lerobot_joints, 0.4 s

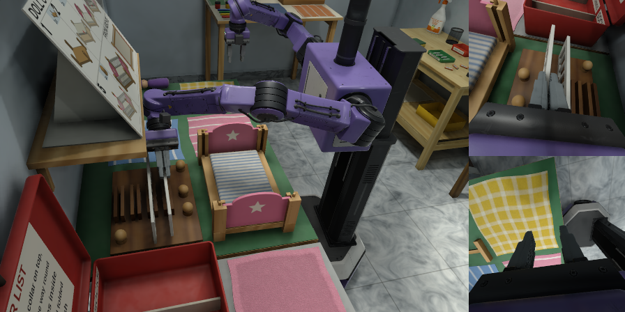R joints 118 92 87 127 -18 -143 -1, 350 -370 162, 0 0 -100, -100 -9 0, 43. L joints 111 4 38 50 48 132 77, 628 283 119, -9 81 -58, 99 12 0, 7. Torso joints 584. Base. Camera 561 1030 793, -13 -76 -63, -99 12 5
{"right_j1.pos": 118.4, "right_j2.pos": 92.4, "right_j3.pos": 86.8, "right_j4.pos": 127.3, "right_j5.pos": -18.4, "right_j6.pos": -143.5, "right_j7.pos": -0.7, "right_grip.pos": 46, "left_j1.pos": 111.2, "left_j2.pos": 3.6, "left_j3.pos": 38.5, "left_j4.pos": 49.6, "left_j5.pos": 48.2, "left_j6.pos": 131.8, "left_j7.pos": 77.0, "left_grip.pos": 8, "t1.pos": 583.6, "forward.pos": 0.0, "left.pos": 0.0, "turn_left.pos": 0.0}

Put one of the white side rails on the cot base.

{"right_j1.pos": 118.4, "right_j2.pos": 92.4, "right_j3.pos": 86.8, "right_j4.pos": 127.3, "right_j5.pos": -18.5, "right_j6.pos": -143.5, "right_j7.pos": -0.7, "right_grip.pos": 46, "left_j1.pos": 112.4, "left_j2.pos": 3.4, "left_j3.pos": 38.1, "left_j4.pos": 49.6, "left_j5.pos": 48.3, "left_j6.pos": 132.4, "left_j7.pos": 75.7, "left_grip.pos": 0, "t1.pos": 583.6, "forward.pos": 0.0, "left.pos": 0.0, "turn_left.pos": 0.0}
